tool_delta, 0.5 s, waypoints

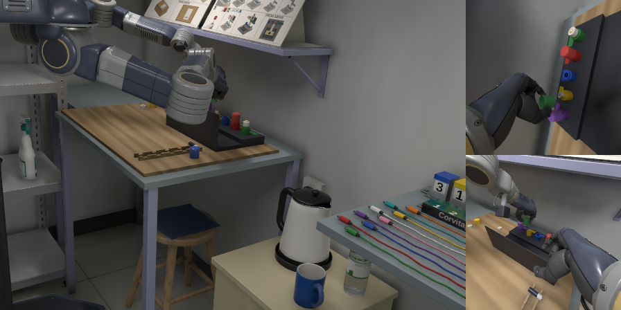R -65 350 1485, -29 84 45, 65 -17 74, 27, tips 15 18 124, 15 76 125, 7 43 74, -10 41 66, -21 40 59. L -40 393 1728, 1 91 42, -100 0 3, 14, tips 15 -27 124, 16 -67 125, 7 -45 63, -10 -42 56, -22 -42 51. Base. Camera 1368, 3 34 94, 100 -8 0

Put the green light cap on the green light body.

R455452502500524529501t499500500m500500499r500500500l500500500 L588420461499499499486t501489497i501511497m500500500r500501501l501501501 B500500500
